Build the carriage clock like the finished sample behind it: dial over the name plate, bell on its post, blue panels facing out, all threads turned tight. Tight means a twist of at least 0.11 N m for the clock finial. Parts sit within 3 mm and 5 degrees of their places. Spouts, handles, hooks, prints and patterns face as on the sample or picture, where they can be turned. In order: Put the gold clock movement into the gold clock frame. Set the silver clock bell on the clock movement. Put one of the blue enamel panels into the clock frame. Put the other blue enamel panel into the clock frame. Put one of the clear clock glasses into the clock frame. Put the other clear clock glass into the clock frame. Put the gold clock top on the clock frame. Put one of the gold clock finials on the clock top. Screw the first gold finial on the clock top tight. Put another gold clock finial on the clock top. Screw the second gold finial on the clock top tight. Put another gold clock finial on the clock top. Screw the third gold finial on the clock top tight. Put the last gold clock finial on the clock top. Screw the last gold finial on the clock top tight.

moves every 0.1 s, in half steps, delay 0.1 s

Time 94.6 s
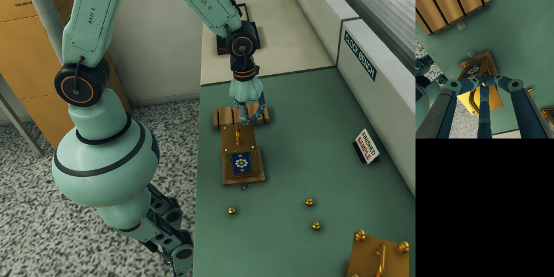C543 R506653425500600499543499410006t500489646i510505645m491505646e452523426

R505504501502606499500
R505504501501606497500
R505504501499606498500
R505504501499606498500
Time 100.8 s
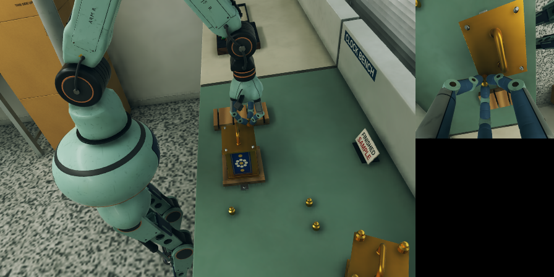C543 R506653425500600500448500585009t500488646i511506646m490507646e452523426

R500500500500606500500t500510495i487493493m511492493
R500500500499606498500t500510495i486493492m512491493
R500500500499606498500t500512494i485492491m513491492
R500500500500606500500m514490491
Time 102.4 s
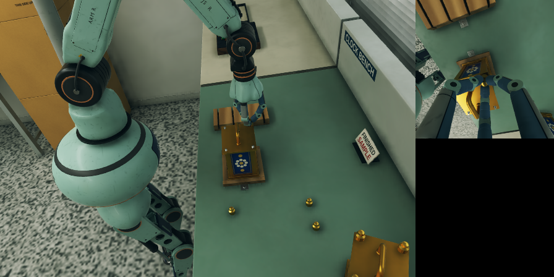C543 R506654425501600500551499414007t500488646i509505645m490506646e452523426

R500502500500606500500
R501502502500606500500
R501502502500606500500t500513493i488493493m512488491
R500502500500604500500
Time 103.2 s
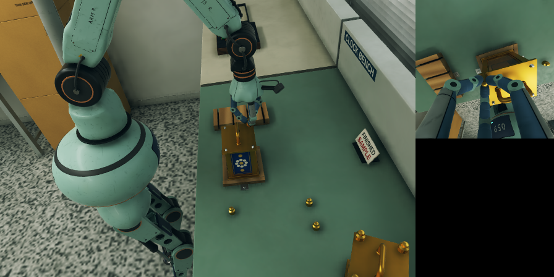C543 R506654425500600500414500448007t500488646i509505645m490506646e453523426

R501502502500562500500
hold
hold
R500502500500500500500
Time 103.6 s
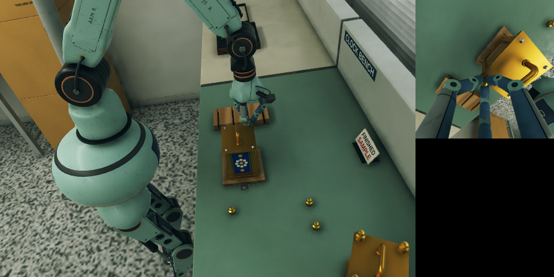C543 R506654425500600500401500483007t500488646i509505645m490506646e453523426

hold
hold
R500498500t500510495i491494495m509492494
R501496502t500503498i497498498m503498498
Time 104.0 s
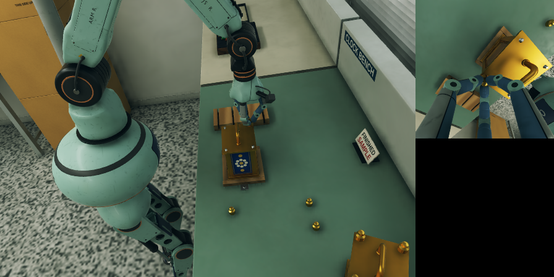C543 R506654425500600500401500484006t500488646i509506645m490505645e453523426

R501494502t500499500i501500500m499502500
R500494500500492500500t500497500i503501500m498502500
R502494499500452500500t500496500i503501499m497502500
R502496499500410500500t500497500
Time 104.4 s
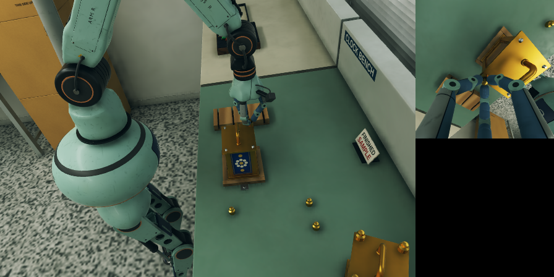C543 R506653425500600500403500477011t500486646i511507646m488506645e452522426

R500498500500392500500t500498500i502501500
R498500501500388500500t500499500i502501501m498501501
R500500500501388502500t500499500i502501501m498501501
R500500500501386502500t500499500
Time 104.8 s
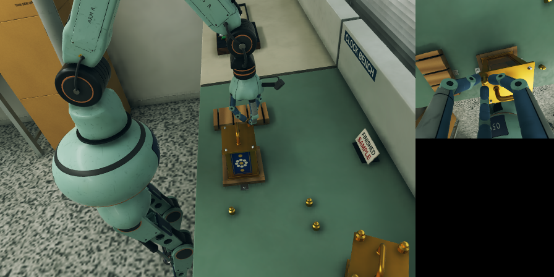C543 R506652425500600499449500414017t500483646i514508646m486508646e451522426

R500500500501388502500
R500500500500388500500
R500500500500388500500
R500500500501386502500
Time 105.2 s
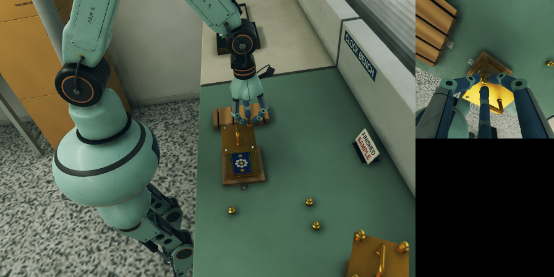C543 R506652425500600499530499405019t500482646i515509646m485508646e451522426

R500500500501388502500
R500500500501386502500
R500500500501386502500
R500500500500386500500
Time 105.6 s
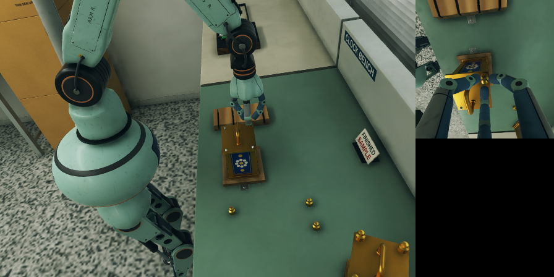C543 R506652425500600500591500459019t500482646i515509646m485508646e452522426

R500500500500388500500
R500500500501386502500
R500500500501386502500
R500500500501386502500
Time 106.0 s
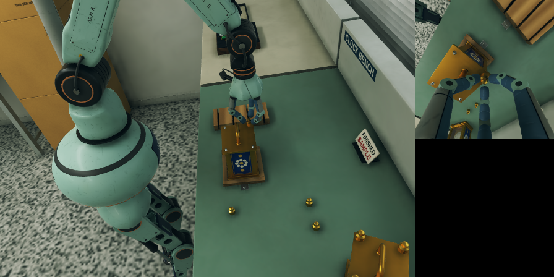C543 R506652425500600500591500541019t500482646i515509646m485508646e451522426

R500500500500390500500
R500502500500388500500
R500500500500386500500
R500500500501386502500
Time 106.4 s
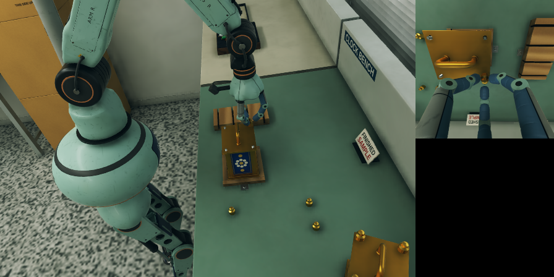C543 R506652425500600500530500595019t500482646i515509646m485508646e451522426

R500500500501388502500
R500500500500388500500
R500502500500388500500
R500506500500386500500
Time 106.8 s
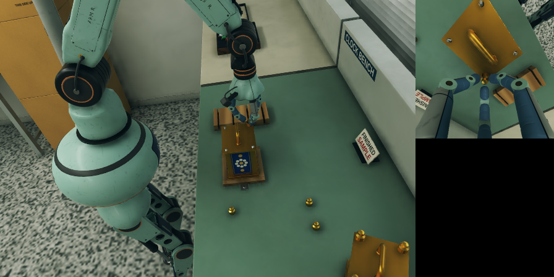C543 R506652425500600500449500586019t500482646i515509646m485508646e452522426

R503508501500388500500
R503506501501394502500
R500504500501432502500
Ri501500501
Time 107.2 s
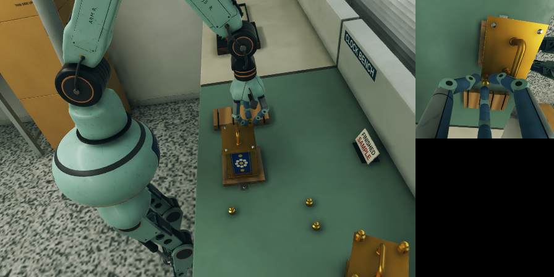C543 R507653425500600500403500525019t500482646i515509646m485508646e453523426

Rm500501500
hold
Rt500504500i496497500m504498500
Ri495497500
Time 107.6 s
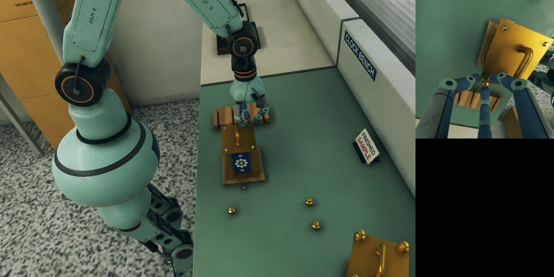C543 R506654425500600500402500521018t500483646i515509647m485509647e453523426

Rt500504500i495497500
Rt500505500m504497500
Ri499500499m501500500
Rt500501500i497499499m501500500
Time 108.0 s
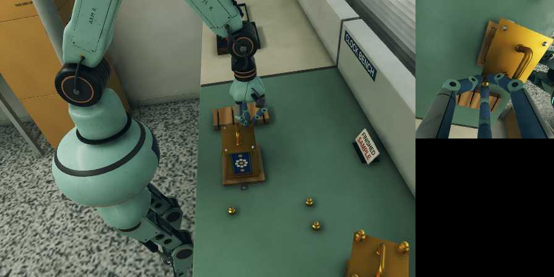C543 R506653425500600500402500521011t500488647i513507647m488507647e453523426

Rt500504497i491495495m507496496
R500500500t500509495i485491492m513492492
R500500500500506500500t500512493i481489488m517490489
R500500500499542498500i482490489
R500500500499582498500
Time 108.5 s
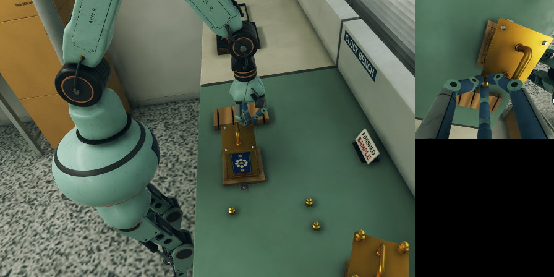C543 R506654425500600500406500534007t500489646i511506647m490506646e453523426

R500500500500602500500
R500500500500606500500m515492491
R501500502499606498500
R501500502499606498500
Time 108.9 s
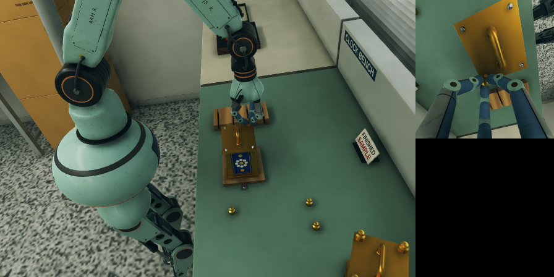C543 R506654425500600500456500590007t500489646i511505647m490505646e453523426

R501500502500606500500
R500500500500606500500
R501500502500606500500
R501500502499606498500
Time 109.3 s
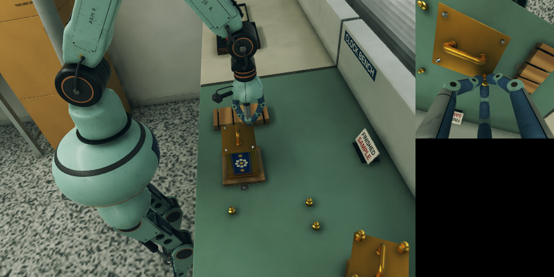C543 R506654425500600500533500595007t500488646i511505647m490505646e453523426

R501500502499606498500
R501500502500608500500
R503500501500606500500i482493490m515494492
R503500501500604500500
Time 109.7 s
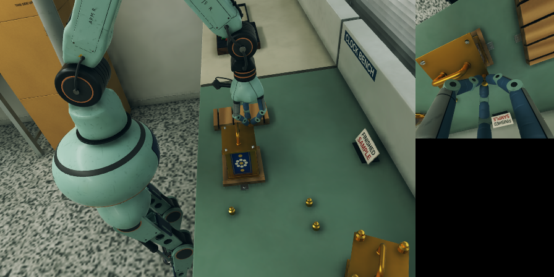C543 R506654425500600500590500544007t500488646i511504646m490505646e453523426

R501500502499606498500
R503500501499606498500
R503500501500606500500
R503500501500606500500
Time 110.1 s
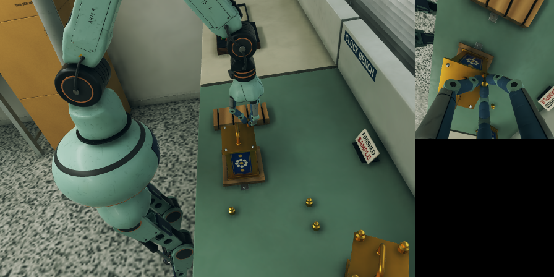C543 R506654425500600500594500467007t500488646i511505646m490505646e453523426

R503500501500606500500
R503500501499606498500
R503500501499606498500
R503500501500606500500
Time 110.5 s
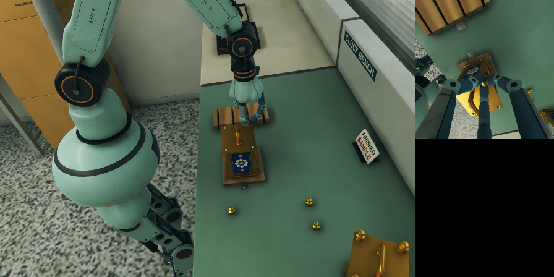C543 R506654425500600500543500410007t500488646i510505646m489505646e453523426

R503500501500604500500
R503500501499606498500
R503500501499606498500
R502500499500604500500i484492490m516493490
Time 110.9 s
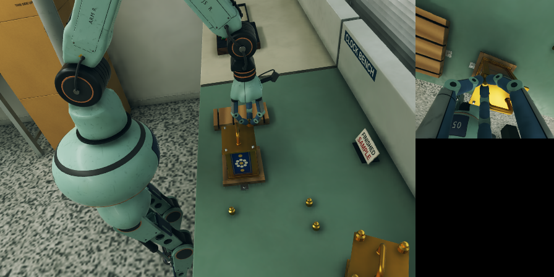C543 R506654425500600500466500406007t500489646i511505647m490506646e453523426

R502500499500604500500
R502500499500606500500
R502500499499606498500
R502500499499598498500
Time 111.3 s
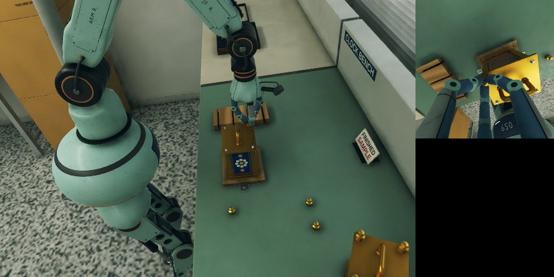C543 R506654425500600500409500458007t500489646i511505647m490506646e453523426

R502500499500560500500
R502500499500522500500
hold
hold
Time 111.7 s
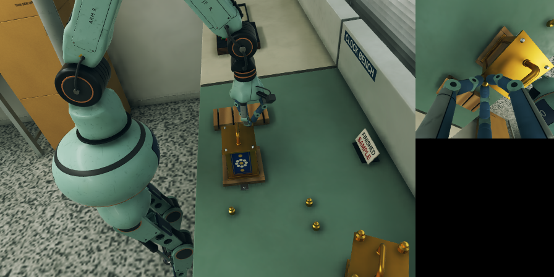C543 R506654425500600500401500484007t500489646i511506647m490506646e453523426

Rt500509495i487494493m512494493
R500496500t500503499i495498498m504498498
R500494500t500499500i501500500m499501500
R500494500500492500500t500497500i503501500m497501500
R500494500500452500500t500496500i503502500m497502500
R500496500500408500500
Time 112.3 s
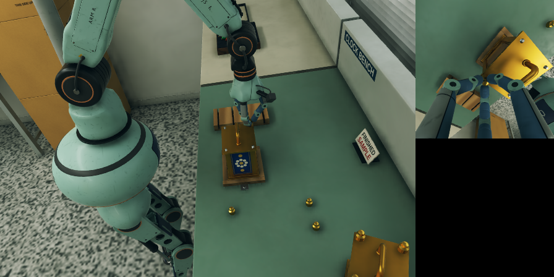C543 R506653425500600500403500478012t500487646i513506647m487507646e452522426

R500498500501388502500i503502500
R500500500501384502500t500498500m498501500
R500500500500382500500i501501499
R500500500500386500500
